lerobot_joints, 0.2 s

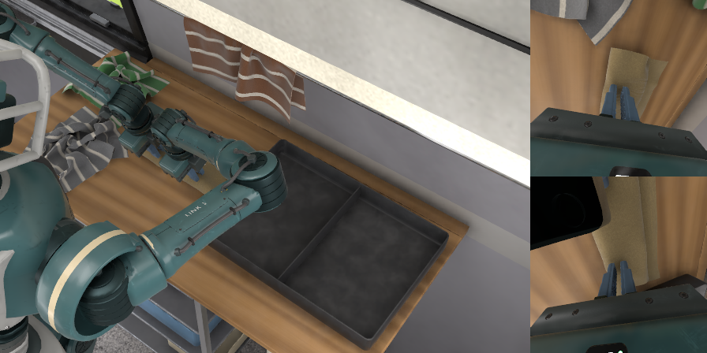R joints 93 16 -110 96 73 -68 -3, 480 -21 33, 28 0 -96, 96 -1 28, 9. L joints 98 27 -117 105 73 -63 -7, 479 96 33, 28 0 -96, 96 -1 28, 9. Torso joints 382. Base. Camera -255 -763 1290, 51 38 -78, 60 -80 0
{"right_j1.pos": 92.7, "right_j2.pos": 15.8, "right_j3.pos": -110.4, "right_j4.pos": 96.5, "right_j5.pos": 73.1, "right_j6.pos": -68.3, "right_j7.pos": -3.3, "right_grip.pos": 8, "left_j1.pos": 97.8, "left_j2.pos": 27.2, "left_j3.pos": -117.1, "left_j4.pos": 104.6, "left_j5.pos": 73.0, "left_j6.pos": -62.6, "left_j7.pos": -7.1, "left_grip.pos": 8, "t1.pos": 381.7, "forward.pos": 0.0, "left.pos": 0.0, "turn_left.pos": 0.0}

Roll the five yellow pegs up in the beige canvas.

{"right_j1.pos": 92.5, "right_j2.pos": 15.8, "right_j3.pos": -110.5, "right_j4.pos": 96.3, "right_j5.pos": 72.9, "right_j6.pos": -68.2, "right_j7.pos": -3.3, "right_grip.pos": 9, "left_j1.pos": 97.6, "left_j2.pos": 27.2, "left_j3.pos": -117.2, "left_j4.pos": 104.5, "left_j5.pos": 72.8, "left_j6.pos": -62.5, "left_j7.pos": -7.0, "left_grip.pos": 9, "t1.pos": 381.7, "forward.pos": 0.0, "left.pos": 0.0, "turn_left.pos": 0.0}
